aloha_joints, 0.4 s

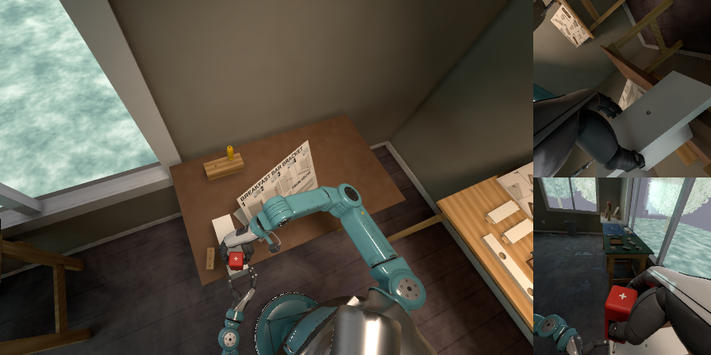R joints 91 21 -61 101 91 -70 46, 434 65 1127, -40 39 -83, 73 68 -4, 35, tips 9 21 123, 19 70 125, 3 73 126. L joints -5 27 -25 115 -85 23 15, 429 67 856, 95 -30 -8, 30 95 0, 69, tips 15 -6 124, 21 -90 125, 5 -90 125. Torso joints 284. Base. Camera 328 107 1910, 31 -34 -89, -64 -77 7
[-0.079, 0.473, -0.437, 2.012, -1.481, 0.401, 0.259, 0.72, 0.015, -0.006, 0.124, 0.021, -0.090, 0.125, 0.005, -0.090, 0.125, 1.590, 0.373, -1.070, 1.757, 1.584, -1.224, 0.808, 0.37, 0.009, 0.021, 0.123, 0.019, 0.070, 0.125, 0.003, 0.073, 0.126, 0.284, 0.000, 0.000, 0.000]

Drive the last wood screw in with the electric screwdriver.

[-0.079, 0.472, -0.438, 2.013, -1.483, 0.399, 0.261, 0.57, 0.019, -0.054, 0.112, 0.020, -0.056, 0.121, 0.005, -0.072, 0.122, 1.576, 0.380, -1.075, 1.767, 1.574, -1.216, 0.806, 0.21, 0.018, 0.065, 0.105, 0.020, 0.042, 0.114, 0.004, 0.057, 0.121, 0.284, 0.000, 0.000, 0.000]
